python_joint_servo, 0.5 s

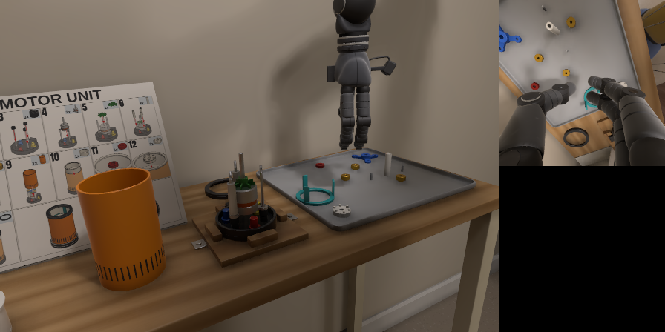R joints 96 59 -123 132 -66 -16 30, 498 -328 121, -1 0 -100, -62 79 1, 19, tips 0 -22 177, 15 20 178, -15 20 178. Torso joints 900. Base. Camera 163 308 307, 68 -66 -32, -71 -70 -7
arm.servo_j([1.668, 1.027, -2.154, 2.295, -1.152, -0.281, 0.525])
arm.gripper.move(0.019)
arm.move_thumb(0.000, -0.022, 0.177)
arm.move_index(0.015, 0.020, 0.178)
arm.move_middle(-0.015, 0.020, 0.178)
torso.move(0.900)
base.move(0.000, 0.000, 0.000)

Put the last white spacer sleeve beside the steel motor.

arm.servo_j([1.614, 1.242, -2.125, 2.273, -1.162, -0.313, -0.144])
arm.move_middle(-0.015, 0.020, 0.177)
torso.move(0.901)
